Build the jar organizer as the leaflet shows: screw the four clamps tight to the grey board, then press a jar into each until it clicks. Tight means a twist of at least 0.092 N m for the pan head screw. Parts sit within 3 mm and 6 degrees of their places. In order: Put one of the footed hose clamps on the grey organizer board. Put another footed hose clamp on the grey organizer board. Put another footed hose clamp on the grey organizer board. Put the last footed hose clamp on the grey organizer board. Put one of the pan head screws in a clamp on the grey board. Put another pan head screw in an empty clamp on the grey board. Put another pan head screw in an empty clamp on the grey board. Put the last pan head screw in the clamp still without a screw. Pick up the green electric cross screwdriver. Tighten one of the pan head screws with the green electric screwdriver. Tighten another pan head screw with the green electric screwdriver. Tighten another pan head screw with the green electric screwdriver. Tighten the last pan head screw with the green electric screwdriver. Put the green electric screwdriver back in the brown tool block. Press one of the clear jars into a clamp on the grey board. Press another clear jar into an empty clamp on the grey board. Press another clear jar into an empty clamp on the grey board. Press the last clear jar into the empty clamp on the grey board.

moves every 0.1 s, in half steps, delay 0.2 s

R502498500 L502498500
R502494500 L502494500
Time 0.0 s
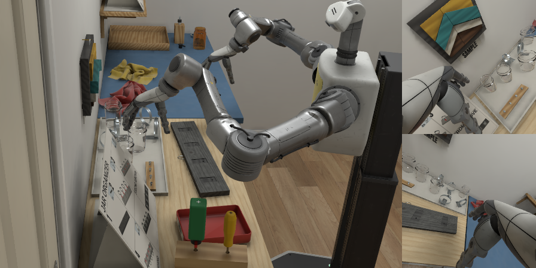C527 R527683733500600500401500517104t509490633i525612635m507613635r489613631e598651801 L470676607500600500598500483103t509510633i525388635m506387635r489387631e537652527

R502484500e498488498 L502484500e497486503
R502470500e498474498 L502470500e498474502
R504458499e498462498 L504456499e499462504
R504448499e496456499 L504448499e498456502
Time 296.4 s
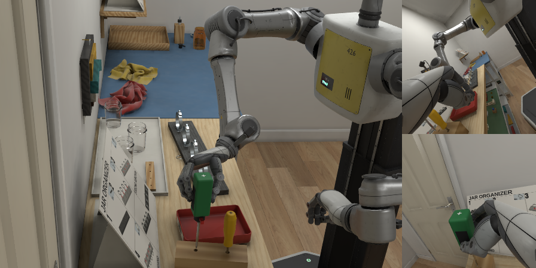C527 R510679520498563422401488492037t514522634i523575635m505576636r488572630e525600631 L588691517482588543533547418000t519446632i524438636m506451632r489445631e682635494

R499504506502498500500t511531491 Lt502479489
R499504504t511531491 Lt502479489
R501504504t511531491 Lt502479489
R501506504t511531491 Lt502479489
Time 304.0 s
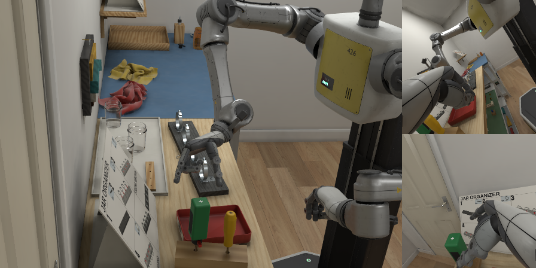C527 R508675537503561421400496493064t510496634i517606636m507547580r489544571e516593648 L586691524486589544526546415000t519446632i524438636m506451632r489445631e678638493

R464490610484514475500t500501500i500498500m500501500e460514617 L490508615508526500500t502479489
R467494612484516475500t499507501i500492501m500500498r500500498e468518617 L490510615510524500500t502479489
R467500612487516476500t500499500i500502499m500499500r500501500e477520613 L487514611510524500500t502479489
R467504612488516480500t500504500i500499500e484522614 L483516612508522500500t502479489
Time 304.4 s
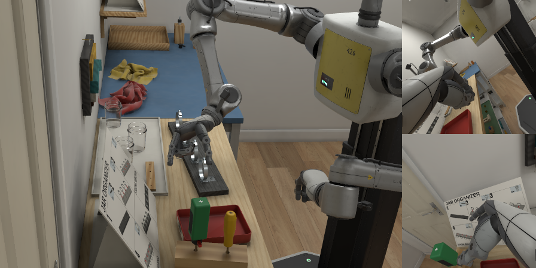C527 R500672558505551414401515503061t510498634i517602636m507548580r489543571e508595672 L583692547494586550509550414000t519446632i524438636m506451632r489445631e669648494

R467506612488518484500t500507500i500496500m500500498r500500498 L481516612508520498500t502479489
R467508612489518486500t500497499i500503499m500500501r500500501 L479518611507516496500t502479489
R467510612489518486500 L475518610505514497500t502479489e420556527
R469512611489520488500m500500502r500500502 L470520609501512496500t502479489e415550531
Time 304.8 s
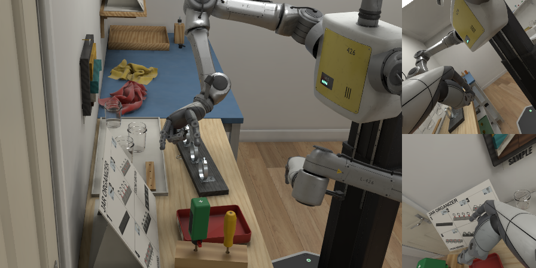C527 R492673584499542409406530515051t511505635i517598637m507547578r489544570e506598696 L579696574505583556495556417000t519445632i524438636m506451632r489445631e654662499

R468514609492520491500 L466520608499508494500t502479489e412546537
R468514607492520493500 L462520606496504493500t502479489e411542544
R468516607492520493500 L459522605492502493500t502479489e410536548
R468516607495520495500 L454522602489498494500t502479489e411528550
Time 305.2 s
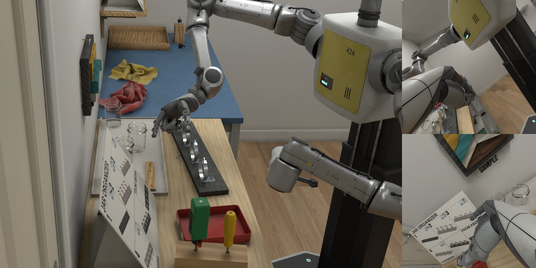C527 R484676607488537408412538527062t510498634i517604635m507547580r489544572e509602718 L572701597514582555492556418000t519446632i524438636m506451632r489445631e635672507

R470516607497520497500 L450522601486492493500t502479489e413522551
R472518606498522498500 L445522598484488493500t502479489e413516553
R471518604498522500500 L443522594480482494500t502479489
R469518603500520502500 L438524591478476494500t502479489
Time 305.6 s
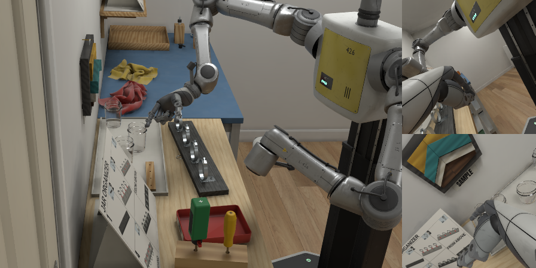C527 R477679627477535409417542537062t510498634i517604635m507547580r489544572e516604735 L563706616518586548497550413000t519445632i524438636m506451632r489445631e616677518

R469518603501520504500 L435524590478472494500t502479489
R469520603503520505500 L437522585479468496500t502479489
R469520603505520505500 L437520579480464500500t502479489
R470520600505518505500 L439520570482462502500t502479489
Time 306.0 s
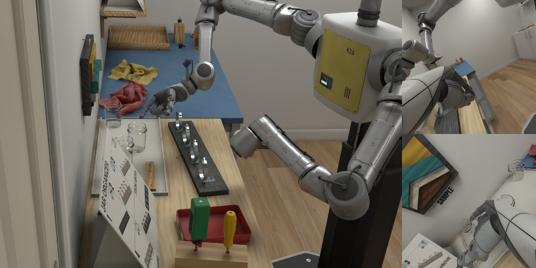C527 R470683650462534414423540549062t510498634i517604635m507547580r489544572e524605747 L550712636517591537513535407000t519445632i524438636m506451632r489445631e600678532

R470520600506518507500 L443520566486462503500t502479489
R471522602508518509500e519502522 L446522561489460504500t502479489
R469522601510516508500 L447522558490458508500t502479489
R468522599510516508500 L449522558490460512500t502479489
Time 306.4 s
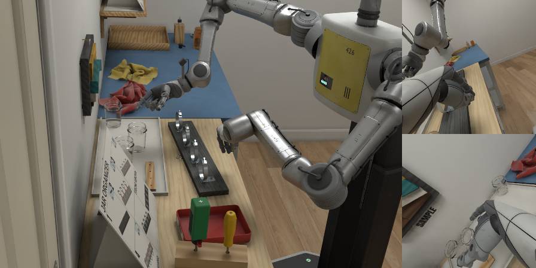C527 R462688673450535421429535561062t510498634i517604635m507547580r489544572e530605754 L536716651509595528537523410000t519445632i524438636m506451632r489445631e594684548

R469524601510516508500 L453522557493462514500t502479489
R469526601512516510500 L456520554495464515500t502479489
R466526599512514510500e511526514 L463520549496470517500t502479489
R466526597514514509500e506526509 L477516536494480518500t502479489e513520559
